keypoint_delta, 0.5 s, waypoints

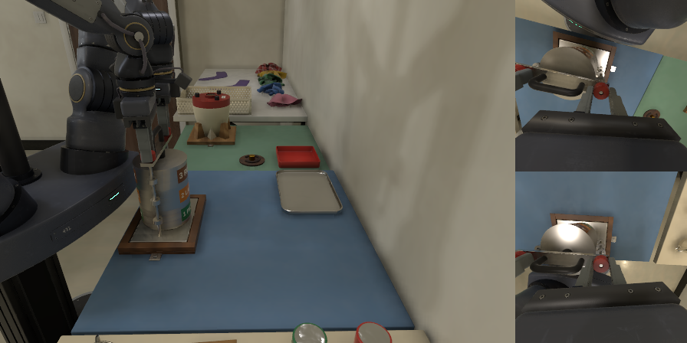R -221 270 616, 0 100 0, 17 0 -99, 29. L -224 268 764, 0 100 0, -16 0 99, 29. Base. Camera 502, 1 45 89, 100 -1 0

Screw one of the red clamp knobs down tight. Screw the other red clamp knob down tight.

R500501499498499517502499486 L501500500495499514500499485 B500500500
